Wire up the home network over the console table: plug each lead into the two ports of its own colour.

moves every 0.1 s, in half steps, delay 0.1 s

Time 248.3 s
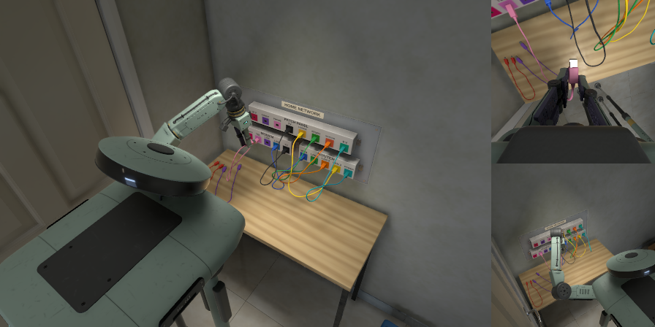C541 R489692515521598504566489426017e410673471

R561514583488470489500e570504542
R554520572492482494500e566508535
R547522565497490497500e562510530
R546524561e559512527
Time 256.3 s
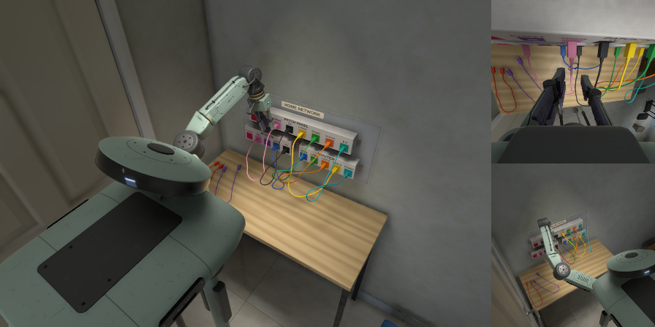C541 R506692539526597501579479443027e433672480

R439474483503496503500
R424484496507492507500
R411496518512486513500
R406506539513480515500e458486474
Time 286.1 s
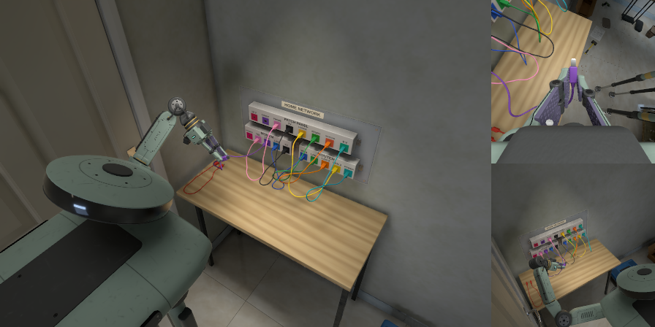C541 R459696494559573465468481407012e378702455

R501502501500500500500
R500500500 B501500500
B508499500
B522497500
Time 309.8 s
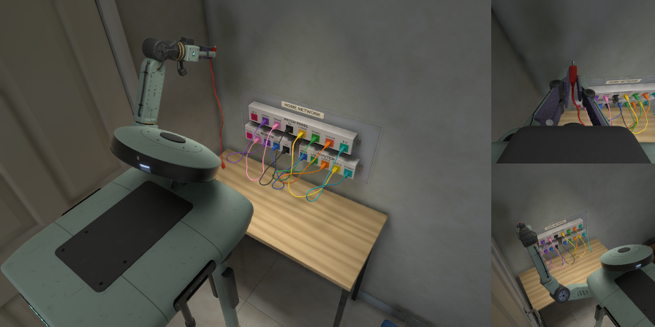C541 R454618554560538571576500436012e400672467

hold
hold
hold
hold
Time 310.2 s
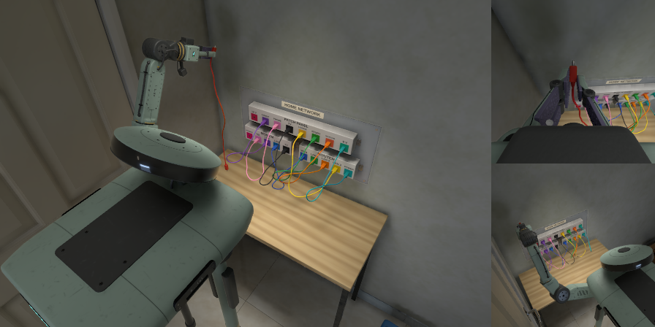C541 R454618554560538571576500436012e400672467

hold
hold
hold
R502500493500502500500
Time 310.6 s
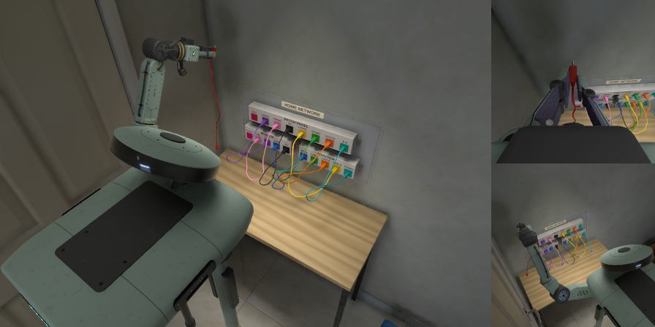C541 R454618554560538571576500436012e400672467

R501500483
R503500468500504500500
R505500455500506500500
R510500445500508500500
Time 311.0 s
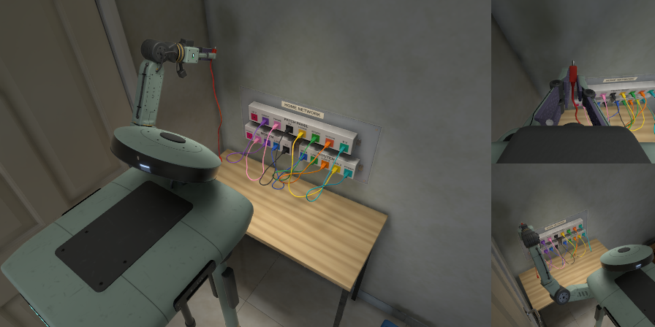C541 R455618548562537569575500434012e397674466

R519500440500510500500
R533500441499512501500e488504489
R544500444499512501500e493498493
R554498438500514500500e497500497
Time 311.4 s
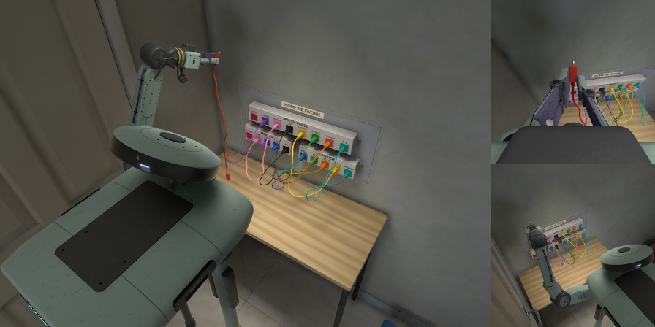C541 R461618535567538564570500428012e395675463

R557500432500516500500e500504500
R558502427500518500500e499504501
R554506422500518500500e497508503
R551514428500516500500e497510503
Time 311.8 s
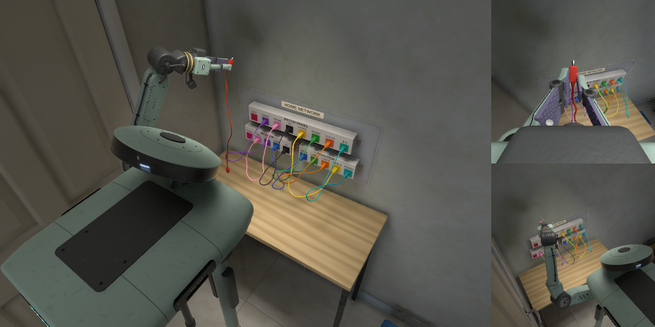C541 R474618519574537556560501420012e394676463

R549524437499514501500e497516505
R551538449497514500500e495522510
R552550459499512501500
R549564467497512505500
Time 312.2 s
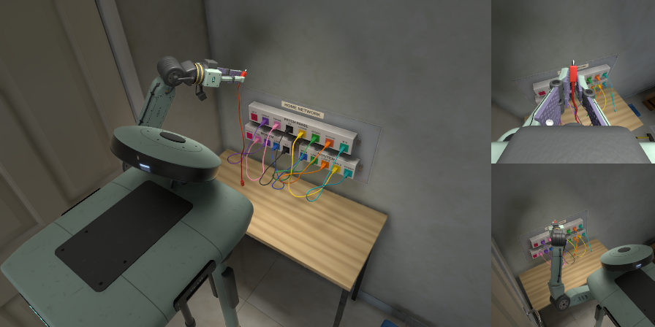C541 R485626507578538549553500415012e393681465

R544574474492510510500
R522586488488504516500e492520500
R496598501485496522500e484518488
R466604519483488526500e477520480
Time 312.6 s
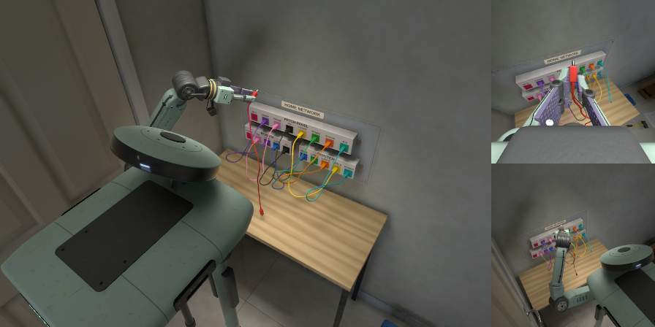C541 R490645504575550544551499414012e391687465

R446608535480480529500e475512472
R433608542477476529500e475510469
R428604543477476529500e479510473
R425600543476476527500e481510476
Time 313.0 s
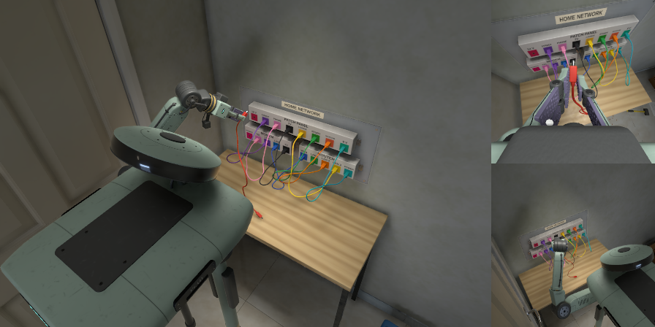C541 R476668513556570544564498423012e385691460

R421600544476476527500e483510478
R421598547476478524500e487508482
R428598549476480524500e493508493
R448594552478482523500e504502507
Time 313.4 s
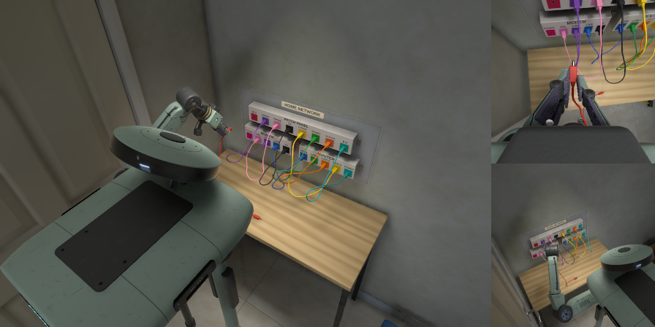C541 R462687521538584538575497433012e383693456

R471594561480484523500e516496524
R503590570480490520500
R529586574482496516500
R544582579485498513500
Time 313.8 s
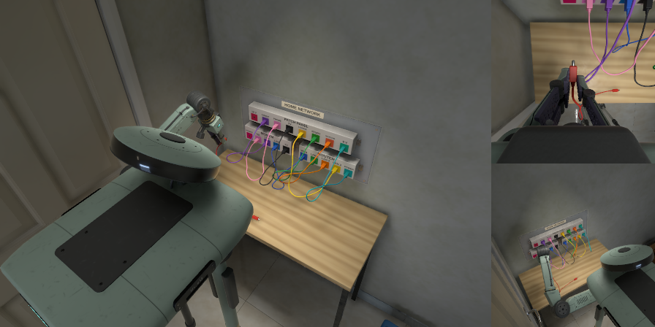C541 R459710537519595524581499441012e389694466

R550572576489498512500e564500571
R551556572492500510500e565498563
R550542568494500505500e564500556
R547530565e558502547
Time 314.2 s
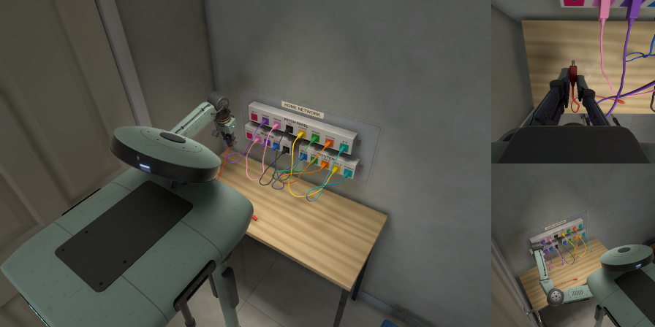C541 R468724553512598516581500442012e403694480

R548522562
R544516555
R540514547
R528508534
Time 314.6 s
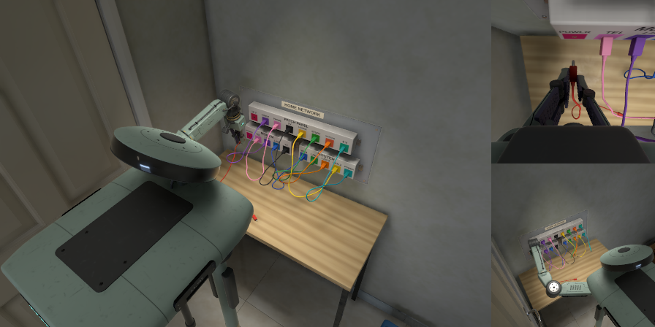C541 R477728564512598516581500442012e414695488

R519504521
R509502510
hold
hold
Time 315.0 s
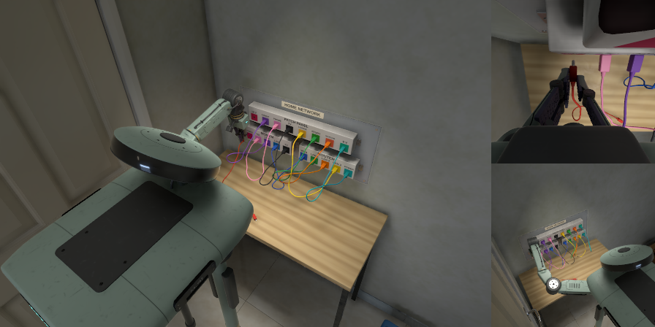C541 R479729567512598517581500442012e417696490

hold
hold
R505500506
R509500510500498500500
R512500513
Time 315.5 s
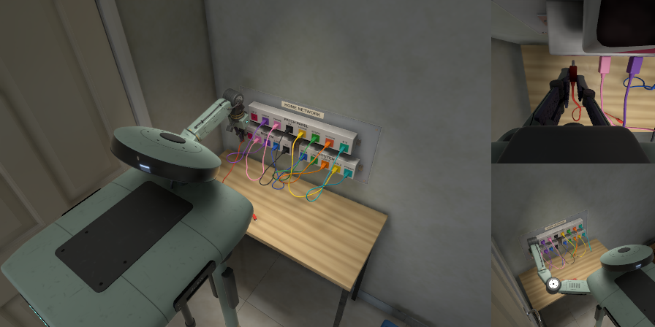C541 R480729568512598517582500442012e419696491

R509498513
R507498507
hold
hold
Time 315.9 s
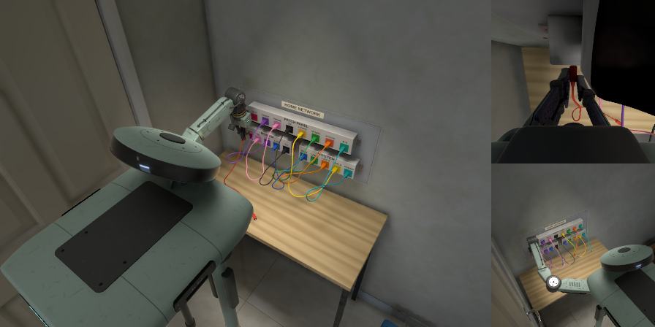C541 R481729570512598517582500443012e421696492

hold
R504502504
R507502507501500499500
R509502510e506492500
R512502511503502497500e504496502
R514502512
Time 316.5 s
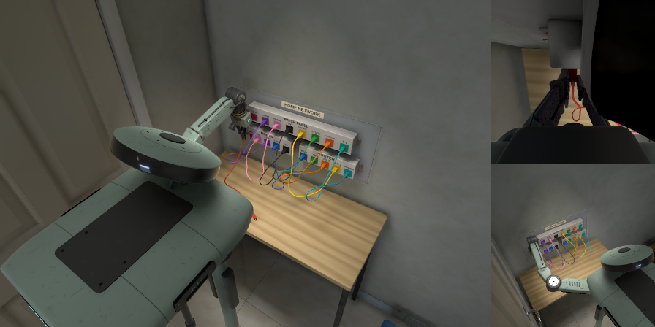C541 R482729571512598517582500443012e422695492

R515502514504502496500
R515502514
hold
hold
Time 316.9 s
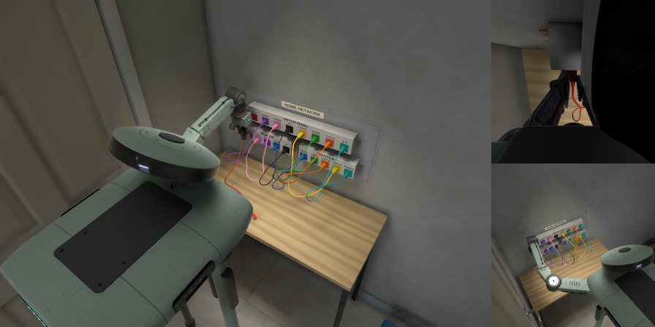C541 R482729571512598517582500443012e422695492

R508502506504500499500
R500500500500500500515
R499500499
hold
hold
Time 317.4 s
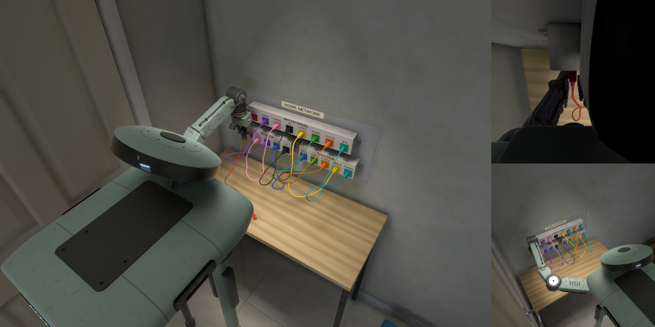C541 R482729571512598516582500442022e422695492

hold
hold
hold
R497494497
R495486491
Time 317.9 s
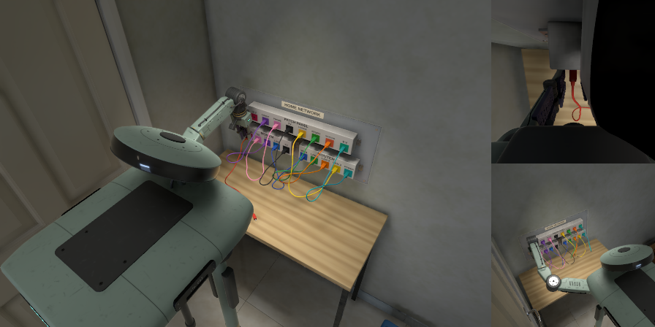C541 R482729571512598517582500442027e422695492

R489472485
R486460478
R482446471e481470482
R481436464e478466479
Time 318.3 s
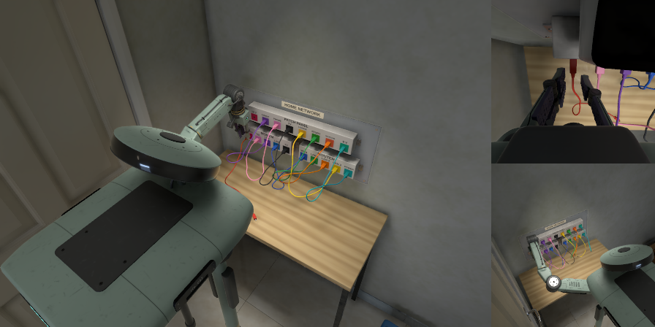C541 R480722567512598517582500443027e418691489

R481424455e480460478
R484420450e483458475
R486416443499504501500e484458474
R488418436499508501500e483460472
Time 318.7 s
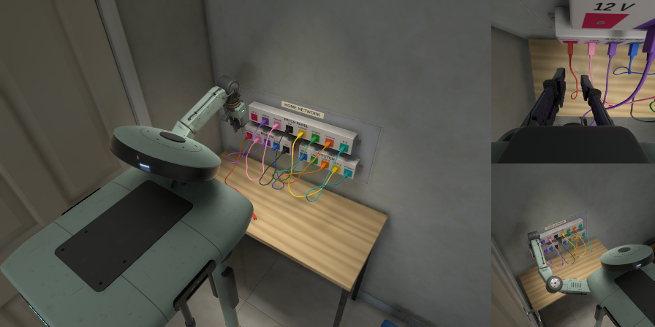C541 R476708559512598517582500443027e415684485

R496434423500518503500
R503456411500532506500
R513480394502548509500
R519498381504558510500e459492464
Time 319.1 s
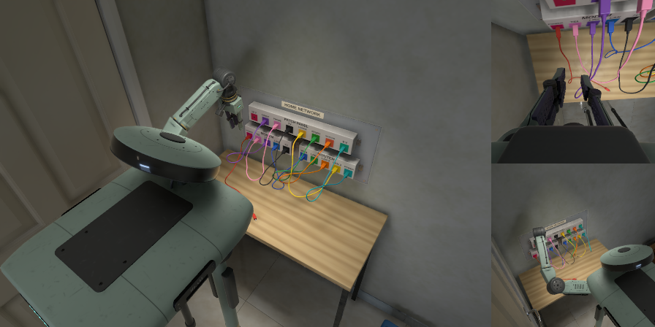C541 R475692539512598516570503429027e408679478

R523508370507566510500e454488455
R525510370507570510500e463500468
R525514372507570510500e473504476
R525520375508570512500e475496472
